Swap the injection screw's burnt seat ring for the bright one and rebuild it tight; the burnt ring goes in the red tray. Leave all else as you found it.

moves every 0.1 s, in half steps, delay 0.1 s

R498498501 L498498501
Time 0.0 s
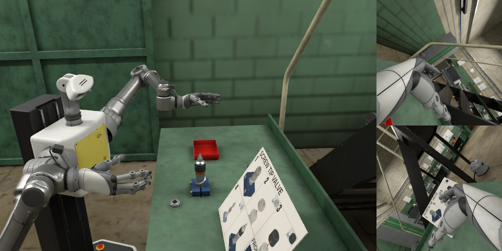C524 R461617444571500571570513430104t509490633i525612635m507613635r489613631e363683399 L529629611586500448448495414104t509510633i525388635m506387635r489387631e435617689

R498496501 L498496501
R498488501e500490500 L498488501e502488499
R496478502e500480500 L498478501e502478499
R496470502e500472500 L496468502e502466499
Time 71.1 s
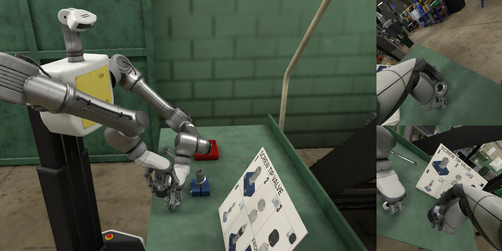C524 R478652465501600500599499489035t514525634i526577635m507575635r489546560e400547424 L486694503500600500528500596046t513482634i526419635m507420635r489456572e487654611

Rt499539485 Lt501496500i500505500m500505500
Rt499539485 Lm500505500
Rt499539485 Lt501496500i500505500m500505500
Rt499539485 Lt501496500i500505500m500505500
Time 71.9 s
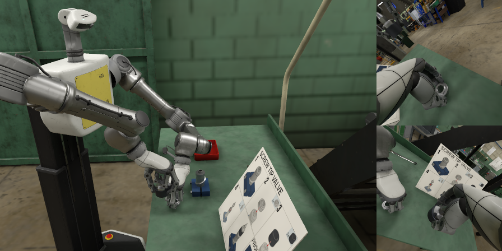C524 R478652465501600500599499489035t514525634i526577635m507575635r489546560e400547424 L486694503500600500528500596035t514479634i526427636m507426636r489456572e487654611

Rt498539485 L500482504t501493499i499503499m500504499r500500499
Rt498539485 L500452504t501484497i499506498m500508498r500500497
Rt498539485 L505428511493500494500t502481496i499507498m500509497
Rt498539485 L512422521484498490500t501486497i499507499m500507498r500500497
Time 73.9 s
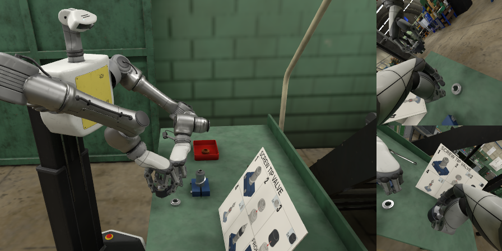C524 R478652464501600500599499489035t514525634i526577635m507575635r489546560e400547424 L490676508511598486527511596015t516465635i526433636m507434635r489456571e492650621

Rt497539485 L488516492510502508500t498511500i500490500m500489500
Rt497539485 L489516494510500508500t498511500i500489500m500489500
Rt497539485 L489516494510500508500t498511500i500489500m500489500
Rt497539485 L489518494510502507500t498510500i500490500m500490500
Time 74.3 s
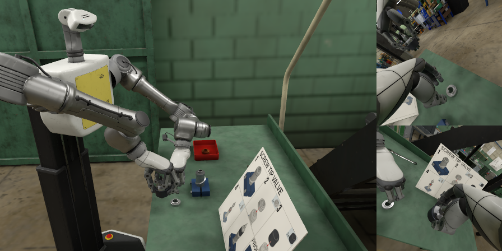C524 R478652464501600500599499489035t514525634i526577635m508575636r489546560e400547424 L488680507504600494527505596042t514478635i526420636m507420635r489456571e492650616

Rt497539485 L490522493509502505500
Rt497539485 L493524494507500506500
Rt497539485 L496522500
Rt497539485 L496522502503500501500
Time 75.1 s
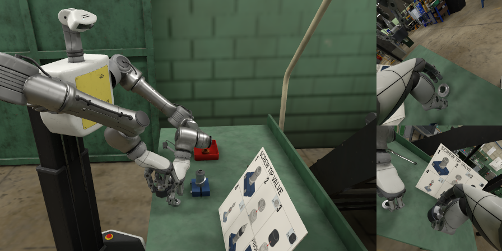C524 R478652465501600500599499489035t514525634i526577635m508575636r489546560e400547424 L486689505500600500528500596055t513484635i526413636m507414636r489456571e490652612

Rt497539485
Rt497539485 L499498503
Rt497539485
Rt497539485
Rt497539485 L500496504
Rt497539485
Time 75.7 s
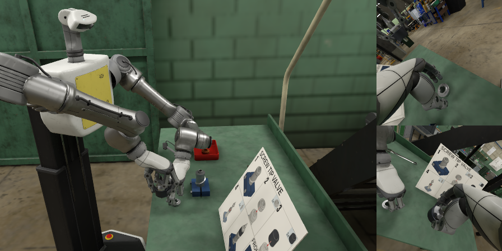C524 R478652464501600500599499489035t514525634i526577635m508575636r489546560e400547424 L486689505500600500528500596055t513484635i526413636m507414636r489456571e490652612

Rt497539485
Rt497539485 L499498503
Rt497539485
Rt497539485
Rt497539485 L499506503
Rt497539485 L499516503
Rt497539485 L497520503
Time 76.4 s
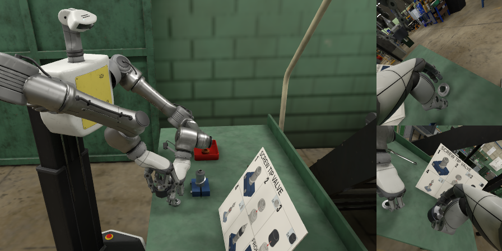C524 R478652464501600500599499489035t514525634i526577635m508575636r489546560e400547424 L486690505500600500528500596055t513484635i526413636m507414636r489456571e489652613

Rt497539485 L497520503
Rt497539485 L499516503
Rt497539485 L499506503
Rt497539485 Lt500501499i500500499
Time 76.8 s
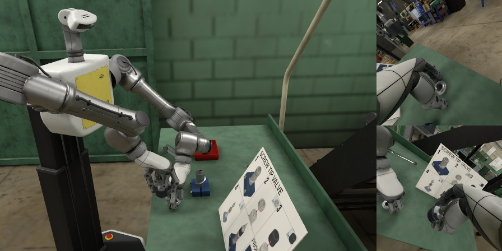C524 R478652465501600500599499489035t514525634i526577635m508575636r489546560e400547424 L486694505500600500528500596054t513484635i526414636m507414635r489456571e488653613

Rt497539485 Lm500499500
Rt497539485
Rt497539485
Rt497539485
Rt497539485 L499500503500500500500t501496500i500503500m500503500
Rt497539485 Lt501495500i500505500m500504500
Rt497539485
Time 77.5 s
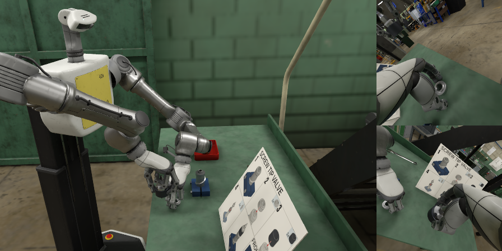C524 R478652465501600500599499489035t514525634i526577635m508575636r489546560e400547424 L486694505500600500528500596053t513484634i526415635m507415635r489456571e488654613

Rt497539485 L500500500t501496500i500504500m500504500
Rt497539485m499481492 Lt501496500i500504500m500504500
Rt497539485 Lm500504500
Rt497539486 Lt501496500i500504500m500504500
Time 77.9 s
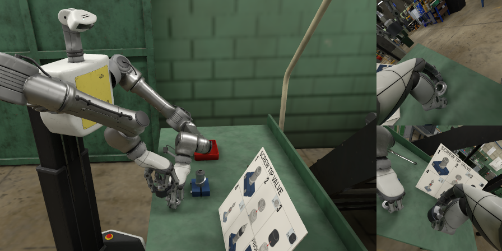C524 R478652464501600500599499489035t514525634i526577635m508575635r489546560e400547424 L486694505500600500528500596044t513481634i526421635m507420635r489456571e488653612

Rt497539486 Li500504500m500504500
Rt497539486 Lt501496500m500504500
Rt497539485 Lt501496500i500504500m500504500
Rt497539485 Lm500504500
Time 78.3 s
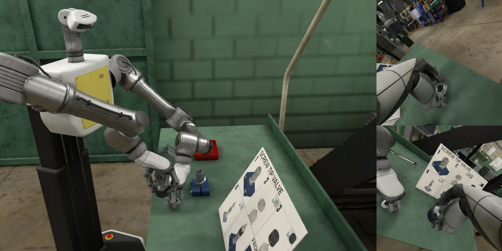C524 R478652465501600500599499489035t514524634i526576635m508575635r489546560e400547424 L486694505500600500528500596038t514479634i526424635m507424635r489456571e488653612

Rt497539485 Lt501496500i500504500m500504500
Rt497539485 Lt500500501i500504500m500499500
Rt497539485
Rt497539485 Lt500494499i499501500m500502499
Rt497539485 Lt501486497i499504499m500507498r500500497
Rt498539485 Lt502479495i498508498m499510497
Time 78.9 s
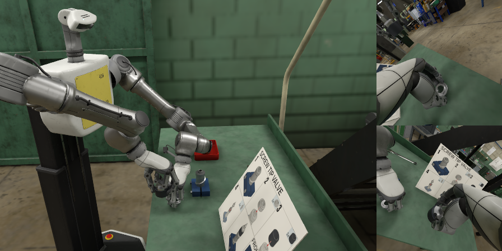C524 R478652464501600500599499489035t514524634i526576635m508575635r489546560e400547424 L486694505500600500528500596034t514477634i526428635m507426635r489456571e488653612

Rt498539485 L499500503t502480495r500500497
Rt498539485 L499498503t502479495i498510497m500510497r500500497
Rt498539485 Lt501480495r500500497
Rt498539485 L500496504t501480495r500500497
Rt498539485 L500494504t501480495r500499497
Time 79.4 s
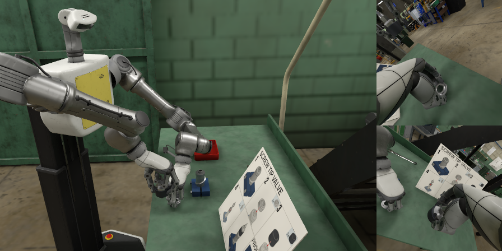C524 R478652464501600500599499489035t514524634i526576635m508575635r489546560e400547424 L486694505500600500528500596032t514476634i525428635m507427635r489456566e488653612

Rt498539485 L499492503t501480495r500499497
Rt498539485 L498490501t501480495r500499497
Rt498539485 L497488503t501480495r500499497
Rt498539485 L497486503t501480495
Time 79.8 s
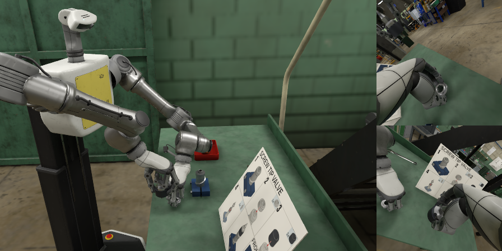C524 R478652465501600500599499489035t514524634i526576635m508575635r489546560e400547424 L486693505500600500528500596032t514476634i525428635m507427635r489455563e489653612

Rt498539485 L499482503t501480495m499510497r499499499
Rt498539485 L499480503t501480495
Rt498539485 L499480503t501480495
Rt498539485 L499484503t501480496r500499500
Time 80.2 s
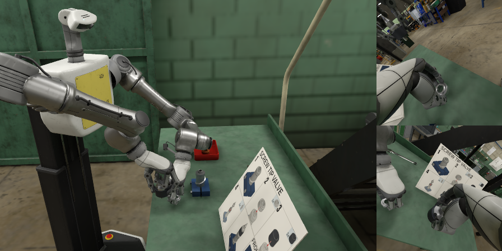C524 R478652464501600500599499489035t514524634i526576635m508575635r489546560e400547424 L486690505500600500528500596032t514476634i525428635m506427635r489454561e490652612

Rt498539485 Lt500480496
Rt498539485 Lt500480495
Rt498539485 Lt500480495i499510498
Rt498539485 Lt500480495
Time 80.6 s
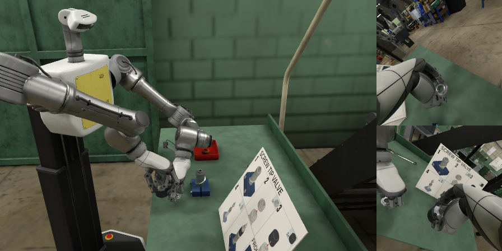C524 R478652464501600500599499489035t514524634i526576635m508575635r489546560e400547424 L486688505500600500528500596032t514476634i525428635m506427635r489453560e490651612

Rt498539485 L501478506497500497500t500480495
Rt498539485 L506448513490498493500t500480495
Rt498539485 L513434523483498488500t500480495
Rt498539485 L521440532476498482500t500480495
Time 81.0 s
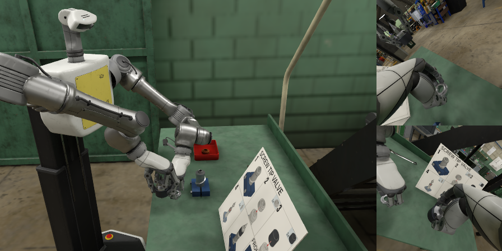C524 R478652464501600500599499489035t514524634i526576635m508575635r489546560e400547424 L487683506502600497527502596032t514476634i526428636m506427635r489453560e491650614

Rt498539485 L526450537471496480500t500480495
Rt498539485 L528454538468496479500t499480495
Rt498539485 L541452545476494482500t499480495
Rt498539485 L556452556487492491500t499480495
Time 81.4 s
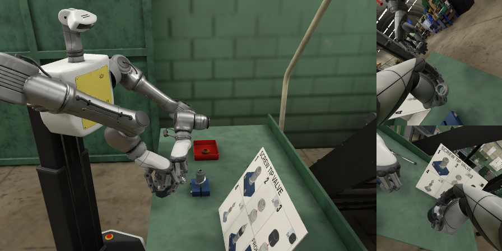C524 R478652465501600500599499489035t514524634i526576635m508575635r489546560e400547424 L493672512517596477526518595032t514476634i526428636m506427635r489453560e491651628

Rt498539485 L557466553504494505500t499480495e520466539
Rt498539485 L550484541519496518500t499480495e534456506
Rt498539485 L542496529528496522500t499480495
R498496501t498539485 L537500523531496523500t499480495
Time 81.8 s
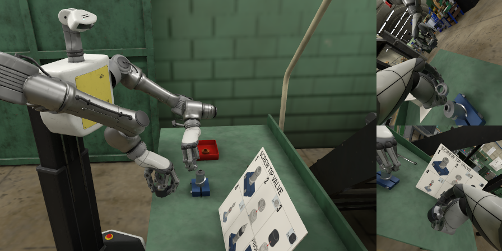C524 R478652465501600500599499489035t514524634i526576635m508575635r489546560e400547424 L505665522516596479522517596032t514476634i526428636m506427635r489453560e494645637

Rt498539485 L529504520527496521500t499480495
Rt498539485 L519512518520496515500t499480495
Rt498539485 L509510511510498508500t499480495
Rt498539485 L503504505t498480495
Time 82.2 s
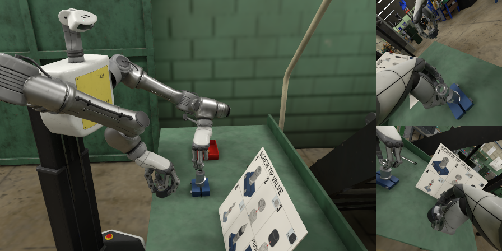C524 R478652464501600500599499489035t514524634i526576635m508575635r489546560e400547424 L511667527502600498517502598032t514476634i526428636m506427635r489453560e499638633

Rt498539485 Lt498480495
Rt498539485 Lt498480495
Rt498539485 Lt498480495
Rt498539485 Lt498480495
Rt498539485 Lt498480495
Rt498539485 L498504501t498480495
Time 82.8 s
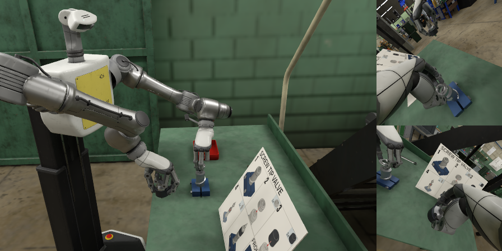C524 R478652464501600500599499489035t514524634i526576635m508575635r489546560e400547424 L512668528500600499517501599032t514476634i526428636m506427635r489453560e499638632

Rt498539485 L497514497t498480495
Rt498539485 L497522497t498480495
Rt498539485 L497524499t498480495
Rt498539485 L498516501500500500500t498480495
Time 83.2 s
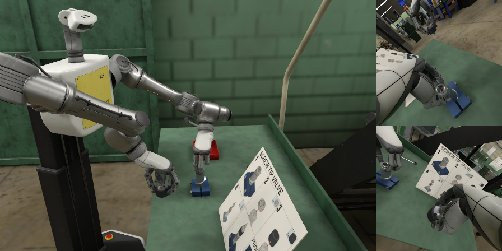C524 R478652464501600500599499489035t514524634i526576635m508575635r489546560e400547424 L511672527500600500517500599032t514476634i526428636m506427635r489453560e498640631

Rt498539485 Lt497480495
Rt498539485 Lt497480495
Rt498539485 Lt497480495
Rt498539485 Lt497481495i499509497m501508497
Rt498539485 Lt498491498i499504499m500504499
Rt498539485 Lt500499500i500499500m499500500
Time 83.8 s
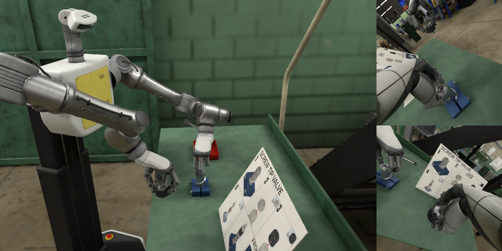C524 R478652465501600500599499489035t514524634i526576635m508575635r489546560e400547424 L511673527500600500517500599032t514476634i526429635m507428635r489453560e498641631

Rt498539485 Lt500501500m499499500
Rt498539485 Li500499500m500499500
Rt498539485 Li500499500m500499500
Rt498539485 Lt500501500i500498500m500498500
R507496521500496500500t498539485 L498478505t499504500i500494500m500494500r500501501
R523498549500488500500t498539485 L497448508t499508500i500490500m501491500r500502505
R537500576500480500500t498539485 L500430529501500497500i500490500m501491500r501503507
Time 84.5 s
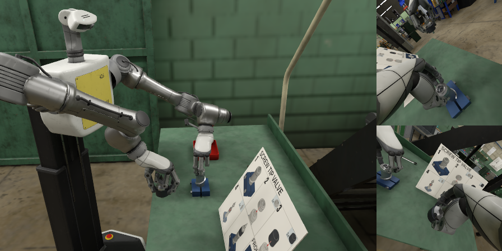C524 R479652466501600500599499490035t514524634i526576635m508575635r489546560e401547424 L511671527500600500517500599039t514479634i526425636m506424635r489453561e498640632

R546502591500476500500t498539485e594498536 L500430557501502493500t500503500m501494500r501502507
R549500596500474500500t498539485e599500547 L497434580501504488500r500501506
R548500599499474498500t498539485e593500550 L498440596500506487500t500499500
R547500597499474498500t498539485e589502556 L496444601500506487500t500499500
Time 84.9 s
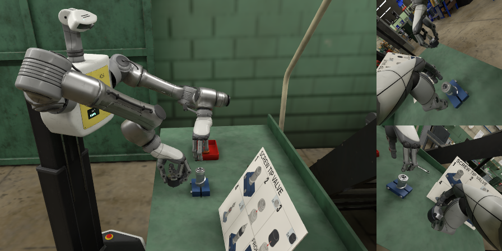C524 R488653483500600500600500507035t514524634i526576635m508575635r489546560e420546431 L512657537506600500518499598054t513485634i526415636m507415635r489456569e501632640

R547500597500474500500t498539485e585500560 L495446599500506487500r500500501
R548500595502474499500t498539485e580502564 L497446598502506486500
R551502596501474497500t498539485e578502570 L498446600502506486500
R548502595501474497500t498539485e573498577 L497446598502506486500
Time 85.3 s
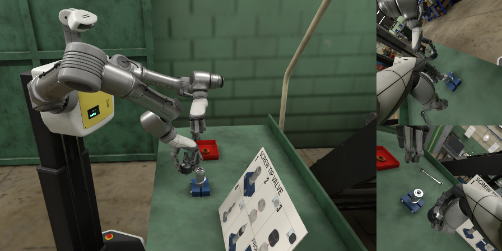C524 R499655504499600500597501526035t514524634i526576635m508575635r489546560e438546444 L512645558517599499522497597053t513484634i526415636m507415635r489456571e498624660

R548500595502474499500t498539485e569500583 L497446598502506486500
R540506578502478499500t498539485e557506571 L497446598502506486500
R525518550501486497500t498539485e541520547 L497446598500506487500
R511518524501492497500t498539485 L496446597500506487500
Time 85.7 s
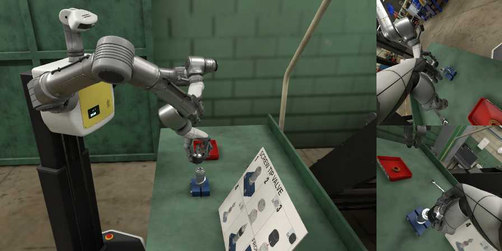C524 R509657524499600499590501543035t514524634i526576635m508575635r489546560e452546461 L512634580528596499526494596053t513484634i526415636m507415635r489456571e489614679

R502506504t498539485 L495446595502506486500
Rt498539485 L495446595502504486500e429458570
Rt498539485 L496446597502504486500e428468559
Rt498539485 L496452588503504488500
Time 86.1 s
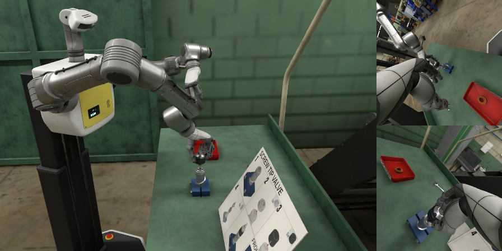C524 R511659527500600500588500547035t514524634i526576635m508575635r489546560e455548463 L512621603540592497529491595053t513484634i526415636m507415635r489456571e469603700

Rt498539485 L498462572502504490500
Rt498539485 L499476545502502495500
R497498499t498539485
Rt498539485
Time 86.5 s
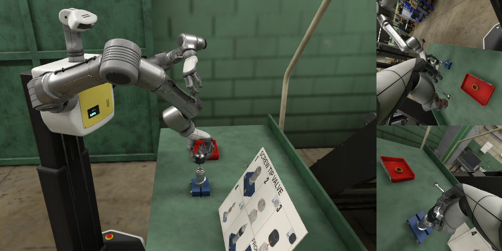C524 R511659528500600500588500547035t514524634i526576635m508575635r489546560e455549463 L512614616545589496531489594053t513484634i526415636m507415635r489456571e462602705

Rt498539485 L497498499502500499500
Rt498539485
Rt498539485
Rt498539485
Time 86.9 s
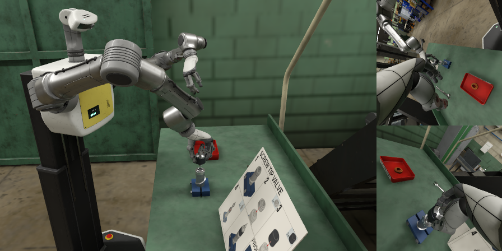C524 R512660527500600500588500547035t514524634i526576635m508575635r489546560e455549463 L512614616545589497531488594053t513484634i526415636m507415635r489456571e462602705

R495496498t498539485
R493496494t498539485 L496498495
Rt498539485 L495498494
Rt498539485 L494498496
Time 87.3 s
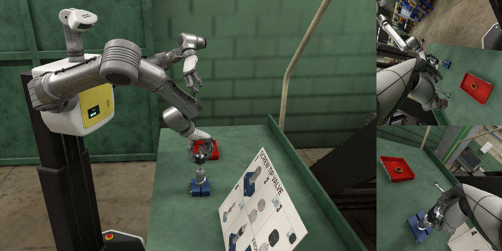C524 R511659527500600500588500547035t514524634i526576635m508575635r489546560e455549463 L512614616545589497531488594053t513484634i526415636m507415635r489456571e462601705

Rt498539485
Rt498539485
R496498500t498539485
R497508499t498539485
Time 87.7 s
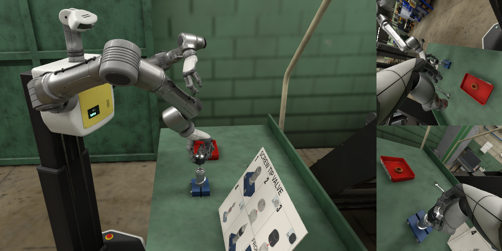C524 R511659527500600500588500547035t514524634i526576635m508575635r489546560e455549463 L512614616545589497531488594053t513484634i526415636m507415635r489456571e462601705

R499520498500502500500t498539485
R497524499t498539485
R497524497t498539485
R496522500t498539485
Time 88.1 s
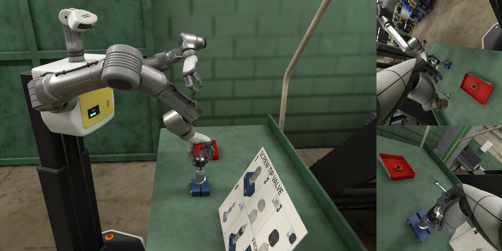C524 R511664527500600500589500546035t514524634i526576635m508575635r489546560e456553462 L512614615545589497531488594053t513484634i526415636m507415635r489456571e462601705

R496520500t498539485
R495514498t498539485m499482493
R497506497t498539485
Rt498539485
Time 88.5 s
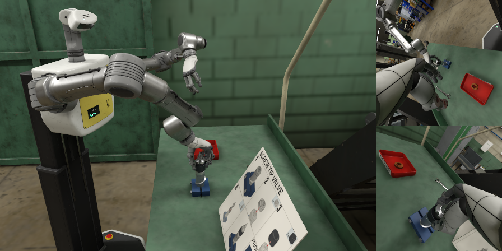C524 R511668527500600500589500546035t514524634i526576635m508575635r489546560e457558461 L512614616545589497531488594053t513484634i526415636m507415635r489456571e462601705

Rt498539485
R496500500t498532490i498482495m499485495
Rt499513497i499493498m500494498
Rt500499500i500501500m500501500
hold
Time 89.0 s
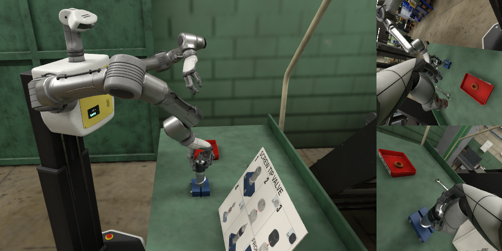C524 R511669527500600500589500546036t514524634i527577635m508576635r489546560e457558461 L512614616545589497531488594053t513484634i526415636m507415635r489456571e462601705

Ri499501500
Rt500500499m500501500
R496496500t500498500i500502500m500502500
R496486500t499495500i500505500m500504500r500499503
R497472499t500497500m500504500r500498506
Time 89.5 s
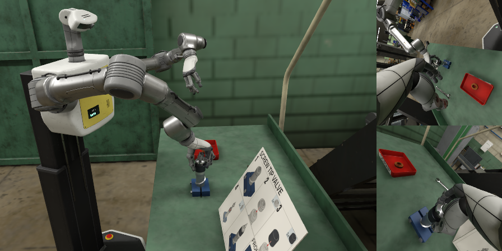C524 R511668527500600500589500546042t514521634i526579635m508579636r489546560e457557461 L512614616545589497531488594053t513484634i526415636m507415635r489456571e462601705

R496468500t500501500i499502500m499502500r500497507
R496470500i499499500m499499500r500498507
R496482500i500497500r500500505
hold
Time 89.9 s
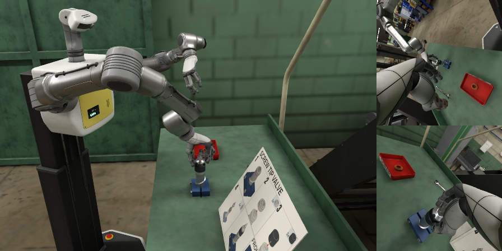C524 R511662527500600500589500546045t514520634i525582635m507581635r489543568e456552462 L512614616545589497531488594053t513484634i526415636m507415635r489456571e462601705

Rr500500502
hold
hold
Rt500501500i500499500m500498500
Rt501504500i500495500m500495500
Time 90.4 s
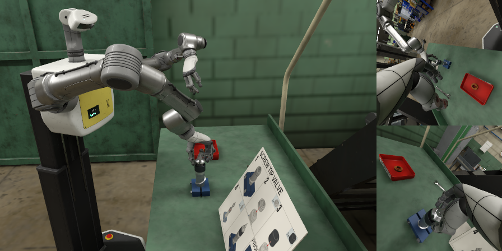C524 R511662527500600500589500546043t514521634i526580635m507580635r489543571e456552462 L512614616545589497531488594053t513484634i526415636m507415635r489456571e462601705

R497498499t501505500m500495500
Ri500495500m500495500
Rt500499500i500495500m500500499
R496498500500504500500t500501500i499500500m500499499
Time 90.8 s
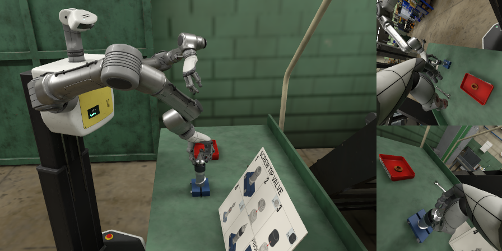C524 R511662527500600500589500546036t514524634i526575635m507576636r489543571e456552462 L512614616545589497531488594053t513484634i526415636m507415635r489456571e462601705

R496500500500514500500t501508498i499497499m500496498r500500499
R495500498500530500500t501516497i499495498m500492498r500500497
R495500498500564500500t501514497e515532504
R497498499500594500500t501513497i499493499m500492498r500500497
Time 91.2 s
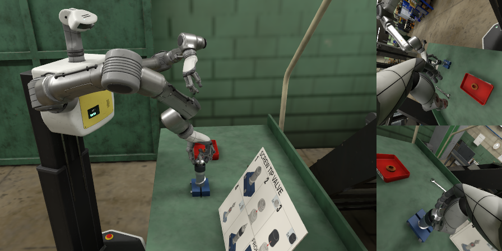C524 R511662527499600500596501530033t515526634i526575635m507576635r489543569e456554461 L512614616545589497531488594053t513484634i526415636m507415635r489456571e462601705

R498498501499606498500t501514497i499492499m500491498r500500497
R497498499497608499500t501516496i498491498m499490497r500500497e545524574
R497498499497608499500t501517496r500501497
R497498499498610501500t501517496r500501497
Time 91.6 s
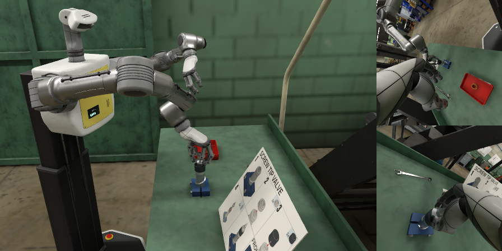C524 R511662527500600501589501454032t515526634i526574635m507575635r489543566e463560470 L512614616545589497531488594053t513484634i526415636m507415635r489456571e462601705

R497498497498610501500t501517496i499492498r500501497
R495498498498608501500t501517496r500501497
R495498498498608501500t501517495
R496498500498608501500t501517495r500501498
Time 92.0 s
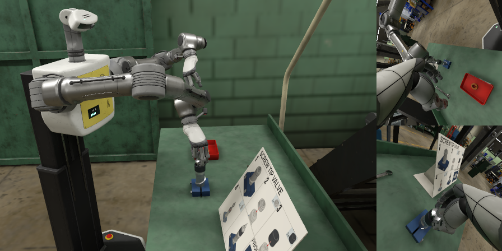C524 R511662527500600501527501404032t515526634i526574635m506574635r489545562e470568484 L512614616545589497531488594053t513484634i526415636m507415635r489456571e462601705

R495498498498608501500t501517496m500492498r500502499e516544543
R495498498500606500500t500517496e510532537
R495498498500606500500t500517496e505524526
R496498500500608500500t500518496
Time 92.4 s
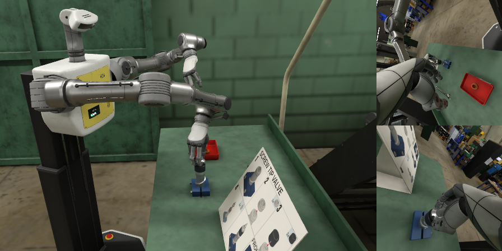C524 R511662527500600500440500420032t514526634i526574635m506574635r489547560e473578493 L512614616545589497531488594053t513484634i526415636m507415635r489456571e462602705

R496498500502606499500t500518496
R495498498502606499500t500517496m500492497
R495500498502608499500t500517496
R496500500500606500500t500518496
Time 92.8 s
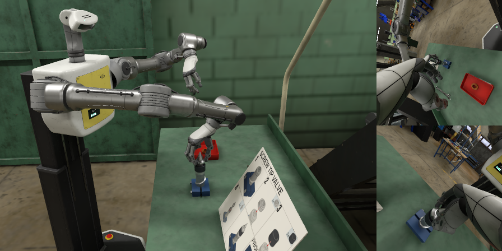C524 R511662527500600500402500479032t514526634i526574635m506574635r489547560e473586489 L512614615545589497531488594053t513484634i526415636m507415635r489456571e462601705

R496498500502608499500t500518495e479524430
R495498498501608497500t500518495
R495500498501608497500t500518495e461524406
R497498497502608499500t500518496
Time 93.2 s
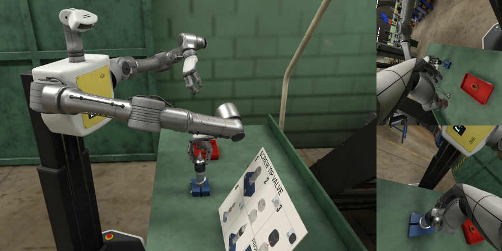C524 R511662527500600498417501556032t514525634i526574635m506574635r489547560e468590474 L512614615545589497531488594053t513484634i526415636m507415635r489456571e462601705

R497498497504608498500t500518496m500493498
R497498497503608497500t500518496
R497498497503608497500t500518496
R496498500503600497500t500518496
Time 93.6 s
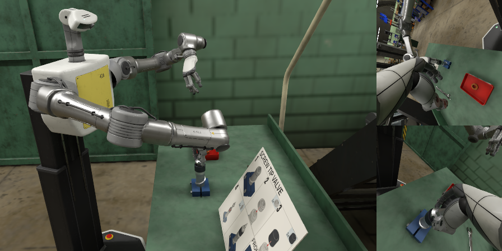C524 R511662527499600499484501599032t514526634i526574635m506574635r489547560e457592454 L512614615545589497531488594053t513484634i526415636m507415635r489456571e462601705

R496498500503562497500t500518496
R496498500503522497500t500518495
Rt500518495
Rt499518495
